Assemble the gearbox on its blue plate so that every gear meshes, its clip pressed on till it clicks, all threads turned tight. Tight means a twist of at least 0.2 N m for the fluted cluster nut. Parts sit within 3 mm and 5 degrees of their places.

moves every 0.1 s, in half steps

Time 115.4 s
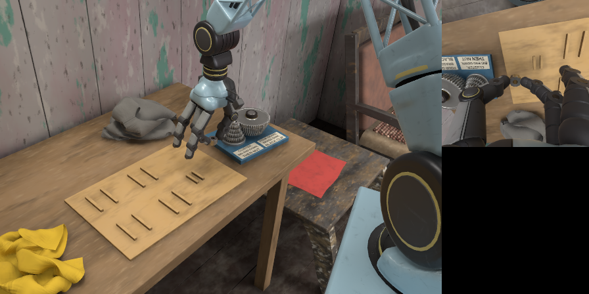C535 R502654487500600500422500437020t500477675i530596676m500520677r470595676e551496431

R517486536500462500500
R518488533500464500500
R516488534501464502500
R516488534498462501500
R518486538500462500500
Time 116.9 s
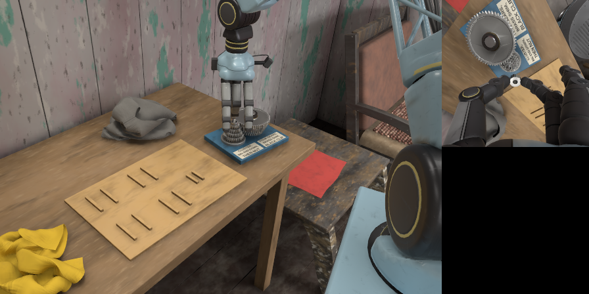C535 R515647512500600500517500401020t500477675i530596676m500520677r470595676e576507444

R507500517500462500500
R508502514500462500500
R507502512500466500500
R506502511502470499500
R502504508500476500500
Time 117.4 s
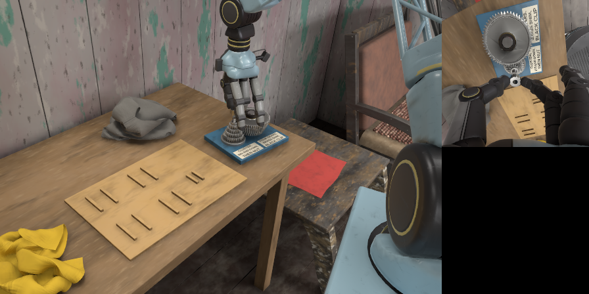C535 R517647516500600500547500412020t500477675i530596676m500520677r470595676e580511446

R502506504500482500500
R502508504500488500500
R502508504501492502500
hold
R500500500500498500500
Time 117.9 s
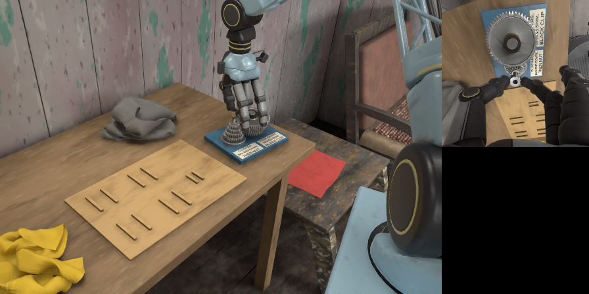C535 R518649517500600500554500416020t500477675i530596676m500520677r470595676e582513448

hold
hold
hold
R500504500
R500508500
R503510501
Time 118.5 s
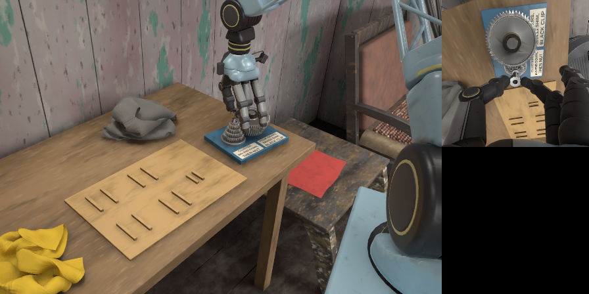C535 R517650517500600500554500416020t500477675i530596676m500520677r470595676e582514448

R503508501
R500506500
R499506498
R499508498
R500510500
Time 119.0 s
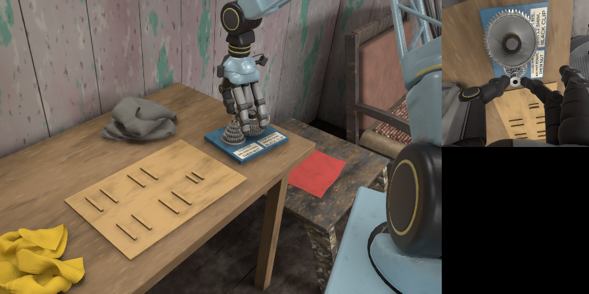C535 R518652517500600500554500416020t500477675i530596676m500520677r470595676e581515449

R500512500
R500508500
hold
hold
R500504500500504500500
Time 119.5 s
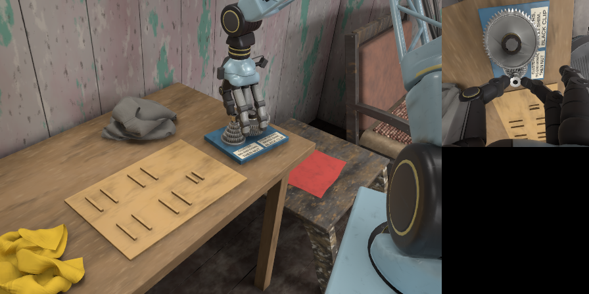C535 R518653517500600500554500416020t500477675i530596676m500520677r470595676e581515449

R499504498500522500500
R499504498502546499500e485494497
R497504499502570499500
R499506498500586500500
R497504499500596500500
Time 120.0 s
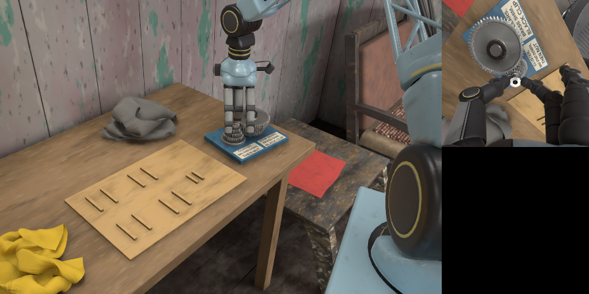C535 R518653517500600500501500400019t500477675i530596676m500520677r470595676e576513448

R498504501500602500500
R498504501500602500500
R498504501502602499500
R498504501502602499500
R498504501500602500500
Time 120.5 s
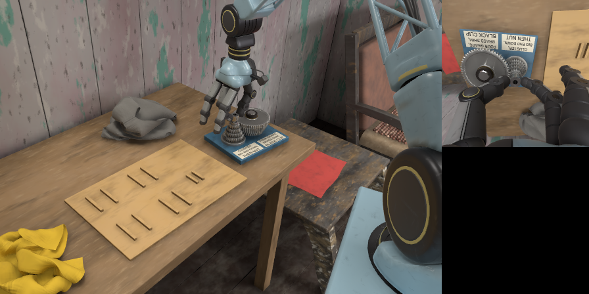C535 R518653517500600500421500439020t500477675i530596676m500520677r470595676e564508444

R498504501500602500500
R498504501499602498500
R501504502501602497500
R501504502502604499500
R501504502502606499500
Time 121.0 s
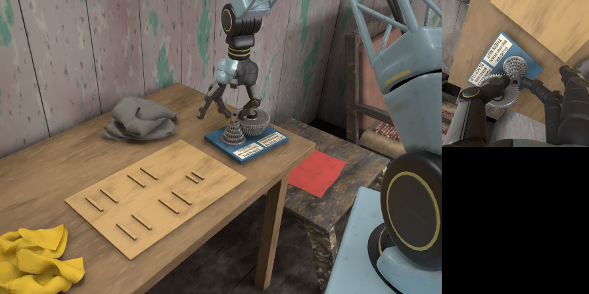C535 R517653517500600500404500528020t500477675i530596676m500520677r470595676e552506439

R501504502500608500500
R501504502500608500500
R501504502502606499500
R501504502501606497500
R501504502499608498500
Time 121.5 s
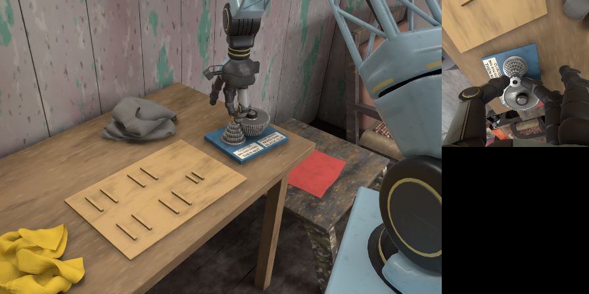C535 R517653517500600500469500595020t500477675i530596676m500520677r470595676e539506435

R503504501500608500500
R503504501502606499500
R503504501501604497500
R503504501501602497500
R503504501502602499500
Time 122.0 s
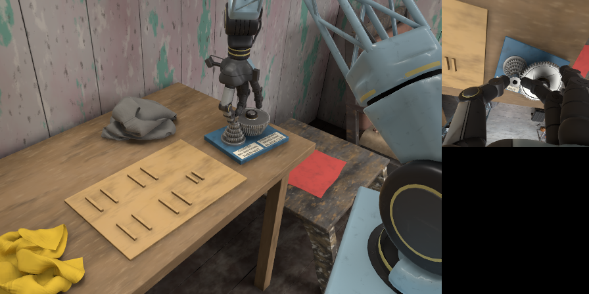C535 R517653517500600500560500580020t500477675i530596676m500520676r470595676e526508431

R503504501502602499500
R503504501500602500500i500499500m500486495r500499501
R504504500500602500500
R503504501502600499500
R502504499501598497500
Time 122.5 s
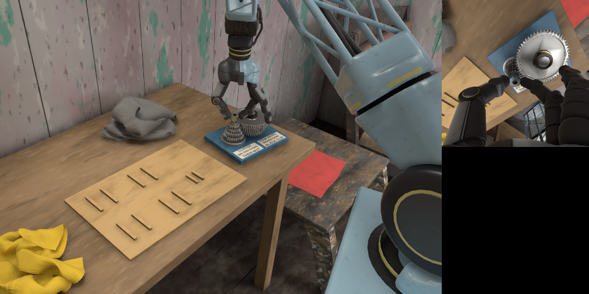C535 R518654517500600500600500501020t500476675i530595676m500520676r470595676e515512427

R502504499499598498500
R502504499500598500500
R502504499502596499500
R503504501501596497500
R503504501499594498500
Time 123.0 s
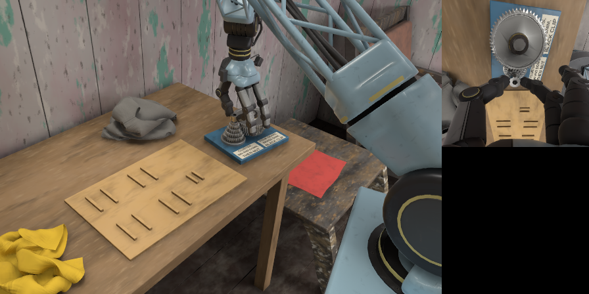C535 R518654517500600500564500423020t500477675i530595676m500520676r470594676e504519423

R503504501500594500500
R503504501502594499500e458536486
R503502501501586497500e447548481
R501502502499572498500
R501502502500546500500
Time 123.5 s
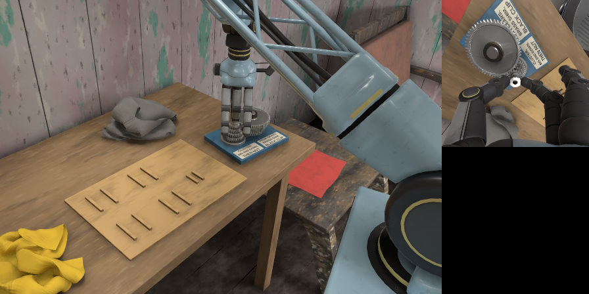C535 R517654517500600500496500400020t500477675i530595676m500520677r470594676e493528419

R503502501
hold
hold
R500500500
hold
hold
hold
R500500500
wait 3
R502502499500498500500t500509497m500488497
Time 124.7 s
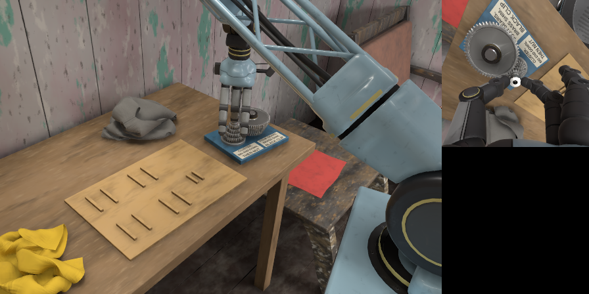C535 R517654517500600500493500400020t500477675i530595676m500520677r470594676e493528419

R503504501500492500500t500503499m500495499
R503504501500482500500t500499500m500501500
R502502499500468500500
R500502500500442500500t500499500
R500500500500418500500t500499500m500500499
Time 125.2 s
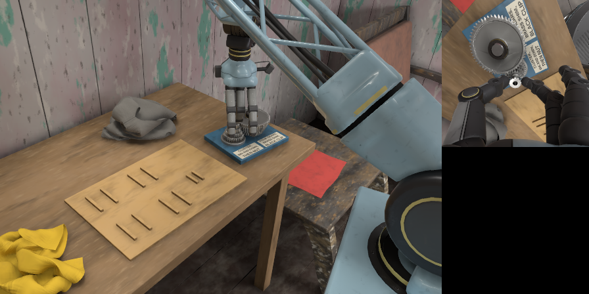C535 R518654517500600500526500403024t500475675i530595676m500522677r470594676e495526420

R500500500500410500500t500498500m500501500
R500500500498408501500
R500500500498408501500m500501500
R501500502501406502500e534476511
R502500499501406502500
